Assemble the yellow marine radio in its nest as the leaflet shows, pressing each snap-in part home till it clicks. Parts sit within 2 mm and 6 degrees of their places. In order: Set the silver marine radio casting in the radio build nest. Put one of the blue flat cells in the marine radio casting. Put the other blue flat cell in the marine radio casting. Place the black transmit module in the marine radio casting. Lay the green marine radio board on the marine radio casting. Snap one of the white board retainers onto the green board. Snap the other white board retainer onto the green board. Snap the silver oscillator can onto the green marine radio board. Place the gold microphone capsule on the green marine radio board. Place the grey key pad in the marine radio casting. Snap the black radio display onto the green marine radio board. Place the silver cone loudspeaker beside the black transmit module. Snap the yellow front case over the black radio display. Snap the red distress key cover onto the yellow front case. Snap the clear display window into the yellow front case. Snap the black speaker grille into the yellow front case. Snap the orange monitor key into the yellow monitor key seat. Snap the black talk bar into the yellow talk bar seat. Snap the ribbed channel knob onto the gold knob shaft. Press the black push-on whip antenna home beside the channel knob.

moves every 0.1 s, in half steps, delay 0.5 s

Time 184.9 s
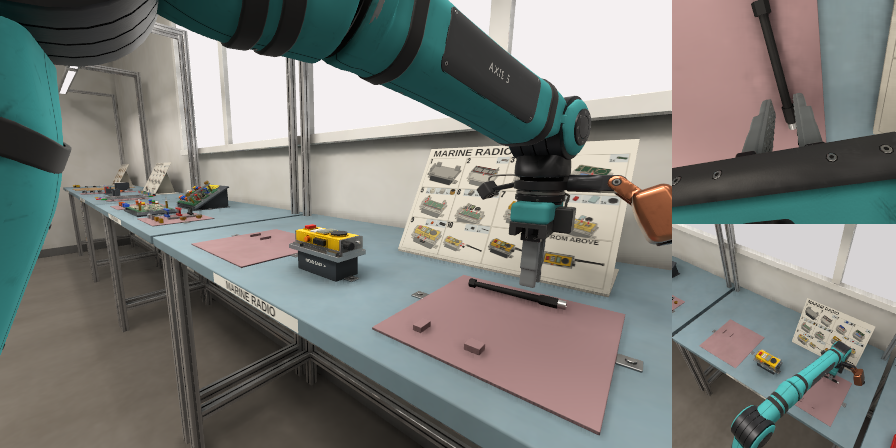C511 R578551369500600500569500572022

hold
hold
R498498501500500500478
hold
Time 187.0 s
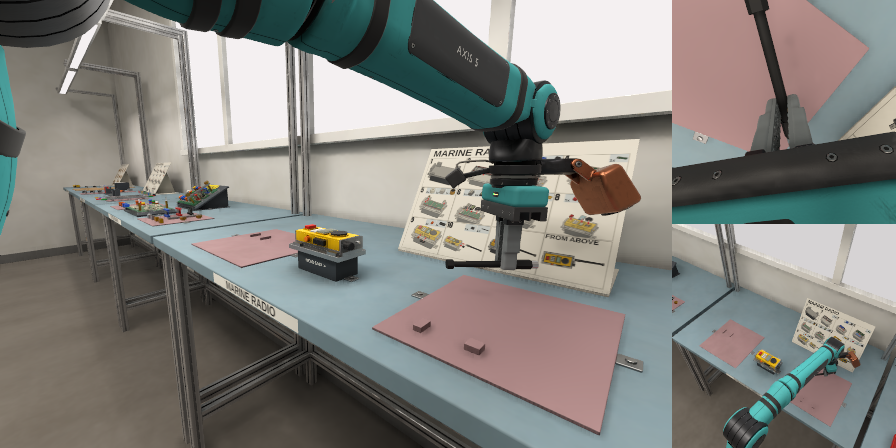C511 R566543372500600500489500599010

R426490519501384502500
R427492521501384502500
R425492522500386500500
R425494522500386500500
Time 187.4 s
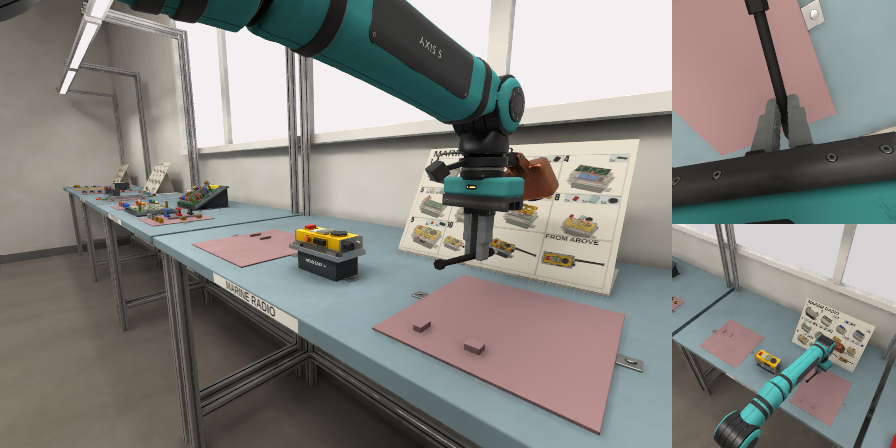C511 R556541376500600500436501577010

R421496524500386500500
R421498524501388502500
R425498522501396502500
R432500522501406502500
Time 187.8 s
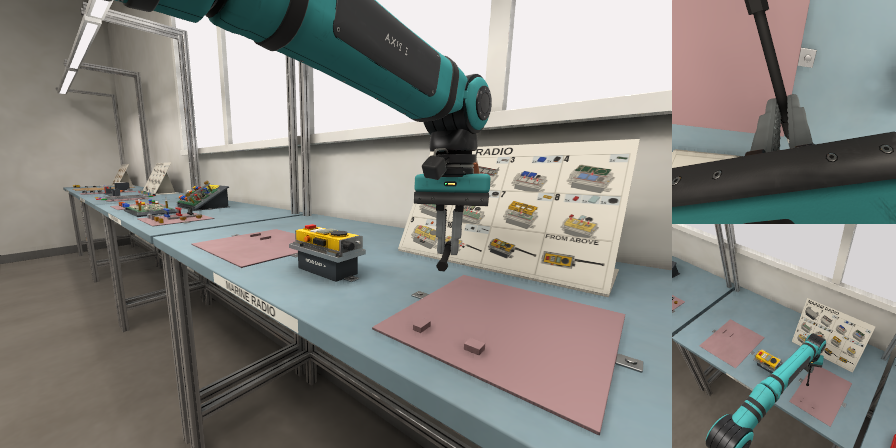C511 R545540379500600500404500527010

R441502522501424502500
R449504520500442500500
R460506518500464500500
R469506515
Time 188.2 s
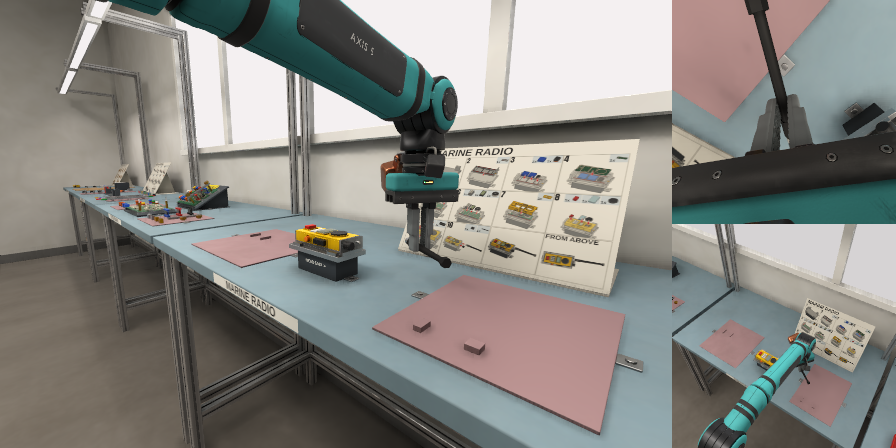C511 R533540383501600500405501468010

R480506509
hold
hold
hold
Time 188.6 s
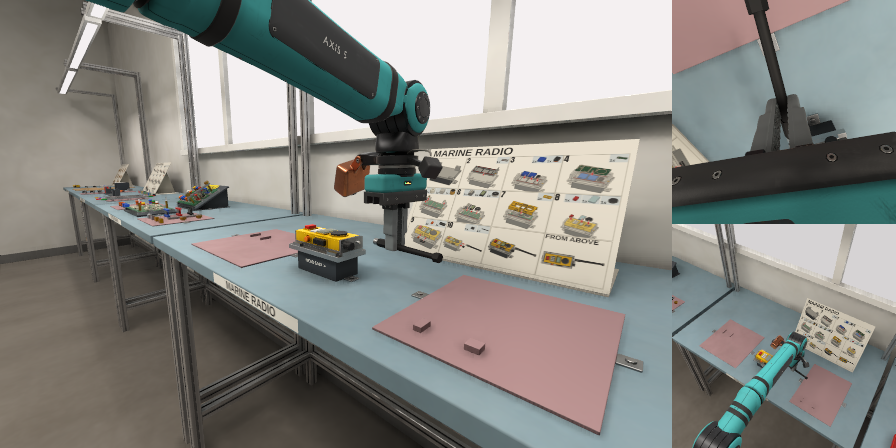C511 R525540386500600500425500434010

hold
hold
hold
hold
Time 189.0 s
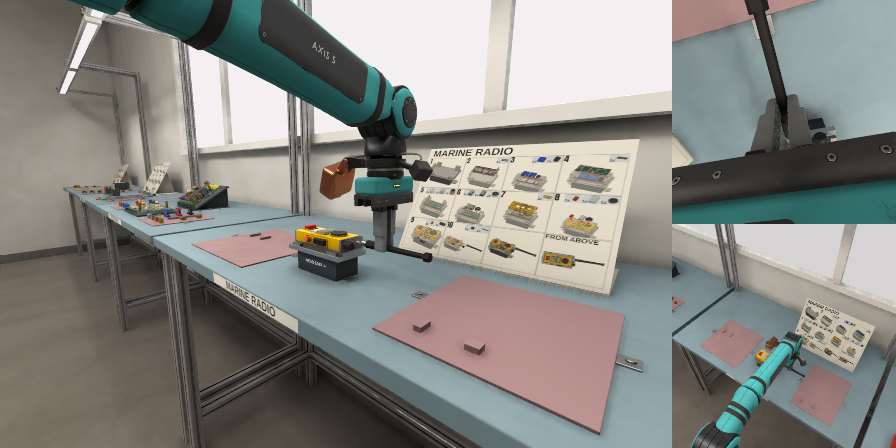C511 R522541388500600500429500430010

R501498497
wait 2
R495498503497500499500
R489496509
R484496512
R484496512
R485498511
R487498510
R489498509
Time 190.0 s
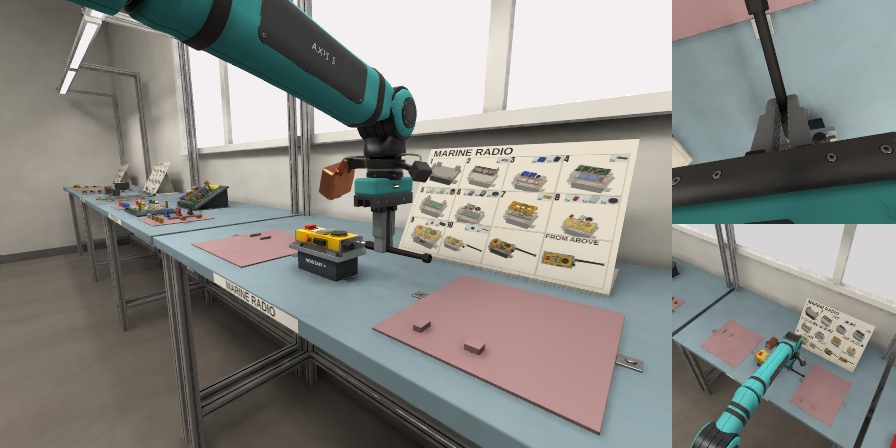C511 R521542388500600499429500430010

R491498508
R497498502
R501498497
R502498495
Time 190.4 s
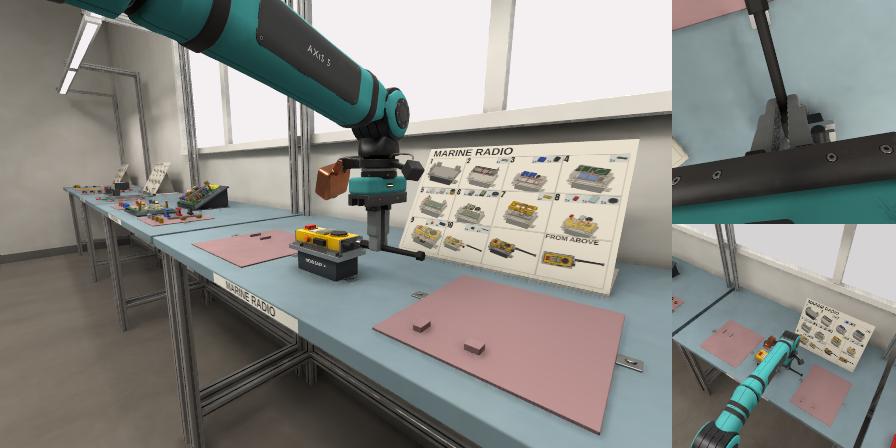C511 R519541390501600499428500430010

hold
hold
hold
hold
R501498497499500498520
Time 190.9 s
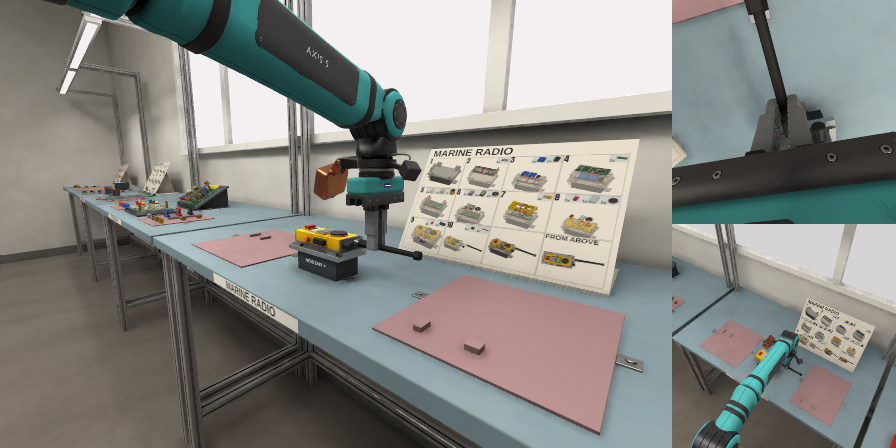C511 R519541391500600499429500430010

hold
hold
hold
R499486498
R499468498
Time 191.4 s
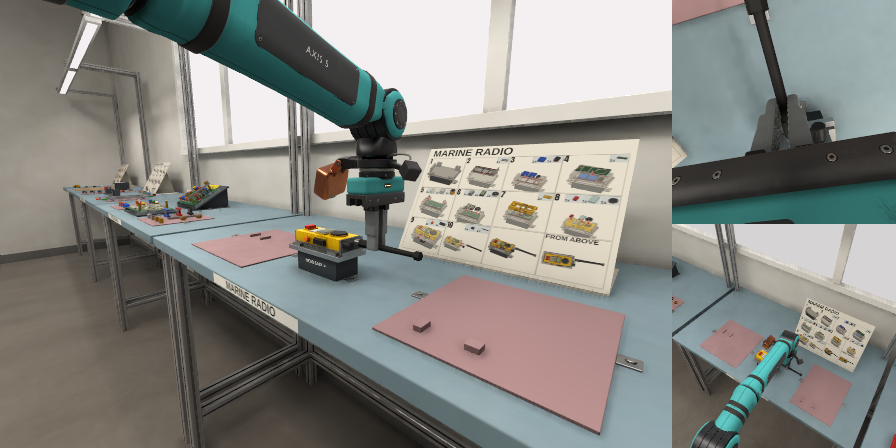C511 R519541391501600499428500430020

R499434498
R499394498
R499376498
R499384498
R499416498
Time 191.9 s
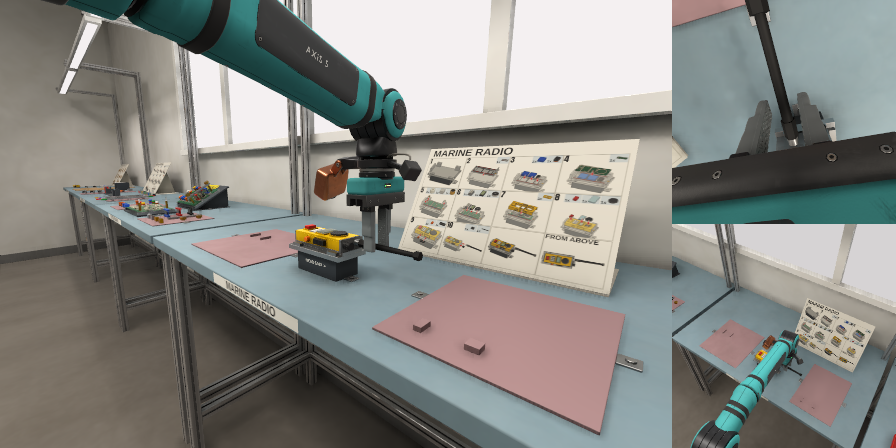C511 R519541391501600499428500430030

R499450498
hold
hold
hold
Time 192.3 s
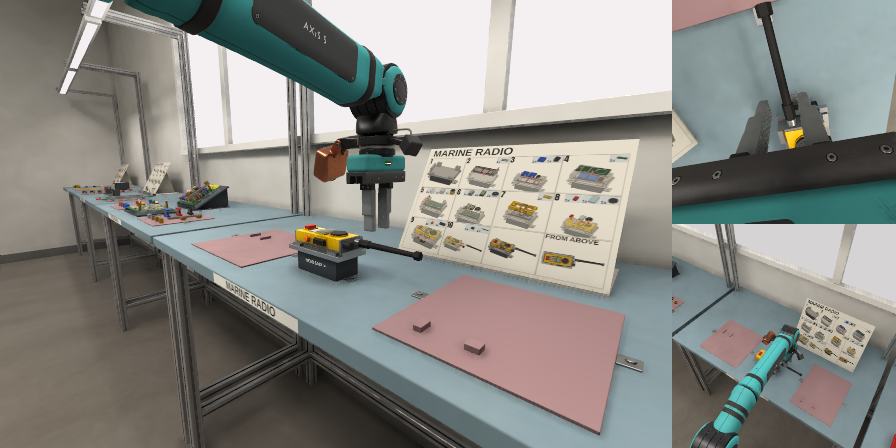C511 R519527391501600499428500430030

hold
hold
hold
hold
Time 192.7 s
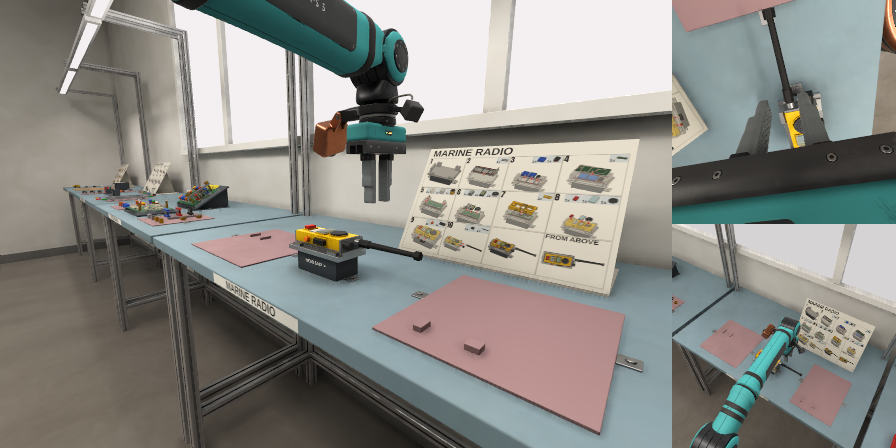C511 R519519391501600499428500430030

hold
hold
hold
hold
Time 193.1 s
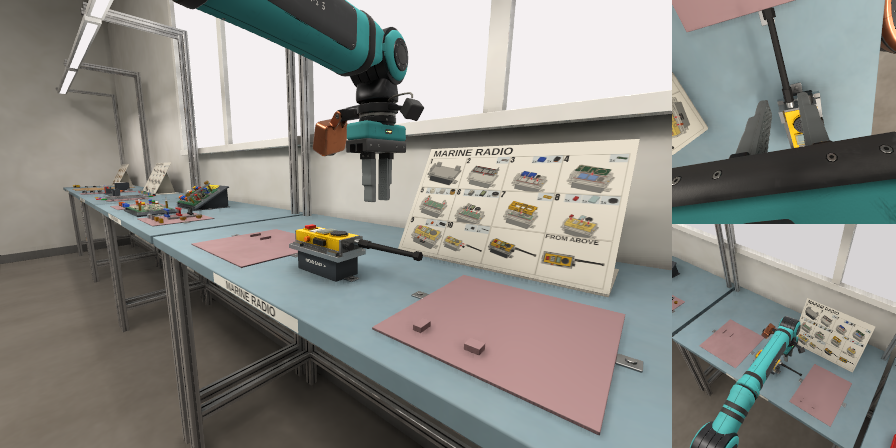C511 R519519391501600499428500430030

hold
hold
hold
hold
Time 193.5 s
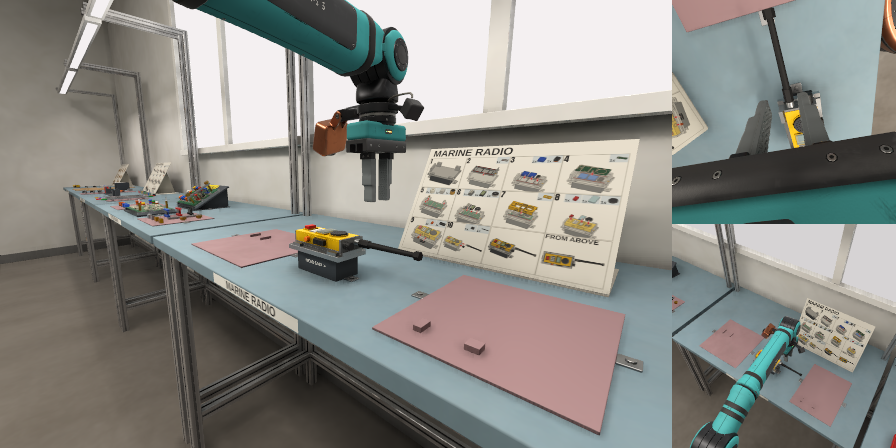C511 R519519391501600499428500430030

done
